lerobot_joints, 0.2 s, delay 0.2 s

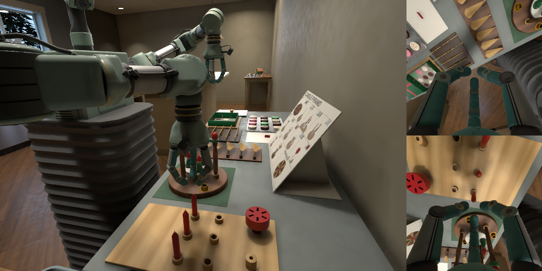R joints 94 47 -95 110 -122 106 50, 466 -230 133, -1 -1 -100, -94 34 0, 25, tips 0 -20 147, 17 11 146, -18 10 147. L joints 126 55 -103 108 -108 124 -80, 423 296 322, 0 0 -100, -1 -100 0, 14, tips 0 15 147, 13 -8 147, -13 -8 147. Torso joints 385. Base. Camera 614 -660 401, -24 91 -33, 97 24 -4
{"right_j1.pos": 94.1, "right_j2.pos": 46.7, "right_j3.pos": -95.3, "right_j4.pos": 110.3, "right_j5.pos": -122.0, "right_j6.pos": 106.2, "right_j7.pos": 49.6, "right_grip.pos": 17, "right_thumb_x.pos": 0.0, "right_thumb_y.pos": -20.2, "right_thumb_z.pos": 146.6, "right_index_x.pos": 17.4, "right_index_y.pos": 10.5, "right_index_z.pos": 146.5, "right_middle_x.pos": -17.7, "right_middle_y.pos": 10.1, "right_middle_z.pos": 146.6, "left_j1.pos": 125.8, "left_j2.pos": 54.9, "left_j3.pos": -102.5, "left_j4.pos": 108.5, "left_j5.pos": -108.3, "left_j6.pos": 123.6, "left_j7.pos": -79.9, "left_grip.pos": 10, "left_thumb_x.pos": 0.0, "left_thumb_y.pos": 15.0, "left_thumb_z.pos": 147.0, "left_index_x.pos": 13.2, "left_index_y.pos": -7.6, "left_index_z.pos": 146.5, "left_middle_x.pos": -13.2, "left_middle_y.pos": -7.6, "left_middle_z.pos": 146.5, "t1.pos": 384.9, "forward.pos": 0.0, "left.pos": 0.0, "turn_left.pos": 0.0}

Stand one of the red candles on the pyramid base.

{"right_j1.pos": 92.9, "right_j2.pos": 46.6, "right_j3.pos": -95.4, "right_j4.pos": 110.6, "right_j5.pos": -122.8, "right_j6.pos": 105.2, "right_j7.pos": 50.5, "right_grip.pos": 18, "right_thumb_x.pos": 0.0, "right_thumb_y.pos": -21.1, "right_thumb_z.pos": 146.8, "right_index_x.pos": 18.1, "right_index_y.pos": 10.1, "right_index_z.pos": 146.6, "right_middle_x.pos": -18.2, "right_middle_y.pos": 10.6, "right_middle_z.pos": 146.7, "left_j1.pos": 125.8, "left_j2.pos": 54.9, "left_j3.pos": -102.6, "left_j4.pos": 108.5, "left_j5.pos": -108.3, "left_j6.pos": 123.6, "left_j7.pos": -79.9, "left_grip.pos": 10, "left_thumb_x.pos": 0.0, "left_thumb_y.pos": 14.8, "left_thumb_z.pos": 146.9, "left_index_x.pos": 12.9, "left_index_y.pos": -7.7, "left_index_z.pos": 146.4, "left_middle_x.pos": -12.9, "left_middle_y.pos": -7.7, "left_middle_z.pos": 146.4, "t1.pos": 385.0, "forward.pos": -0.1, "left.pos": 0.0, "turn_left.pos": 0.0}
